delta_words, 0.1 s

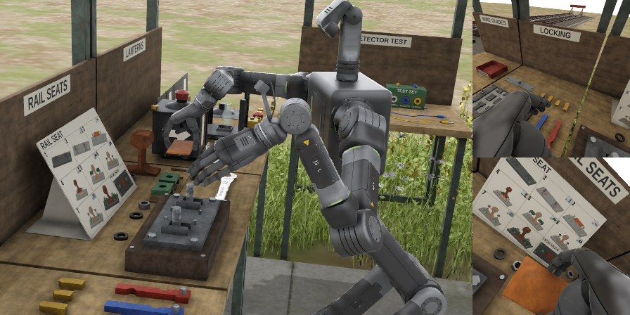R -132 593 1897, 0 100 0, -99 0 13, 65, tips 15 5 124, 24 84 125, 7 85 125, -10 42 56, -22 41 51. L -20 475 1366, -39 77 51, 79 0 61, 96, tips 15 12 123, 21 -106 124, 4 -106 125, -13 -107 122, -28 -104 102. Base. Camera 794, 2 31 95, 100 -6 0

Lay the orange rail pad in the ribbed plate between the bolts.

R right 6 up 14 near 54 tipaway 0 close 15t502523499i499488499m500490499r500500501l500500500 L near 1 tipaway 0
